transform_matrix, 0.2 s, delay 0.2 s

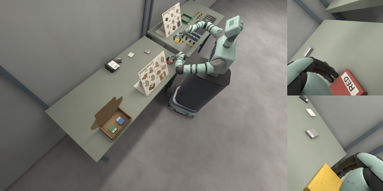R 486 -212 971, 1 0 -100, 100 -2 1, 50, tips 13 4 104, 17 66 105, 4 67 105. L 460 -25 801, 0 0 -100, -94 33 0, 60, tips 13 1 105, 18 -72 105, 3 -72 105. Base. Camera 433 1260 2045, 10 -48 -87, -92 -38 11
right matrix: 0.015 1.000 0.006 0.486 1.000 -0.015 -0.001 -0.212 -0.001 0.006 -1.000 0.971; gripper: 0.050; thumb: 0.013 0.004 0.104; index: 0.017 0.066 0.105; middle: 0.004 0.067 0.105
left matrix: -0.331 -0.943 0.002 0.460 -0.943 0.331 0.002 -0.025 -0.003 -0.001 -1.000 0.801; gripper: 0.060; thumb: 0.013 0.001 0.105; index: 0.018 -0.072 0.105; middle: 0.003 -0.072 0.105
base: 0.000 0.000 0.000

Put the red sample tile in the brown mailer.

right matrix: 0.015 1.000 0.006 0.485 1.000 -0.015 -0.002 -0.212 -0.001 0.006 -1.000 0.971; gripper: 0.036; thumb: 0.012 0.018 0.104; index: 0.017 0.059 0.104; middle: 0.004 0.062 0.104
left matrix: -0.332 -0.943 0.004 0.460 -0.943 0.332 0.001 -0.025 -0.002 -0.003 -1.000 0.792; gripper: 0.037; thumb: 0.013 -0.013 0.105; index: 0.018 -0.063 0.104; middle: 0.003 -0.066 0.104
